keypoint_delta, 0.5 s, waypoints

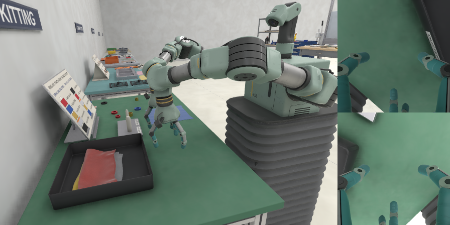R -45 381 847, 10 99 2, 97 -10 22, 103, tips 0 -60 147, 52 30 146, -52 30 147. L -8 381 681, 11 99 2, -97 11 -22, 103, tips 0 59 147, 51 -30 146, -52 -30 147. Base. Camera 481, -2 37 93, 100 5 0

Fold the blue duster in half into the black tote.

R500500499496501499504500501t500500500i500500500m500500500 L500500500495500499503500501t500500500i501500501m500500500 B440389502
